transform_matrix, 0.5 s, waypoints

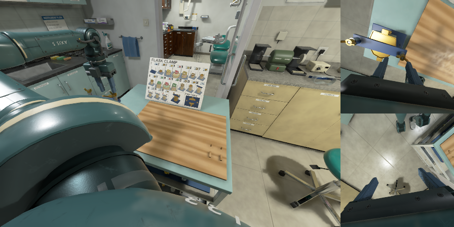R 384 -244 325, 0 0 -100, 0 100 0, 110. L 179 641 235, 0 0 -100, 65 -76 0, 48. Base. Head 50 40. Camera 83 65 515, 49 59 -65, 77 -64 0
right matrix: -1.000 0.000 0.000 0.384 0.000 1.000 0.000 -0.244 0.000 0.000 -1.000 0.325; gripper: 0.110
left matrix: 0.760 0.650 -0.001 0.179 0.650 -0.760 -0.003 0.641 -0.003 0.002 -1.000 0.235; gripper: 0.048
base: 0.000 0.000 0.000
head: 0.880 0.706

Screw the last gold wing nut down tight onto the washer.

right matrix: -1.000 -0.001 0.000 0.384 -0.001 1.000 0.000 -0.244 0.000 0.000 -1.000 0.326
left matrix: -0.057 0.998 0.001 0.192 0.998 0.057 -0.003 0.636 -0.003 0.001 -1.000 0.235
base: 0.000 0.000 -0.001
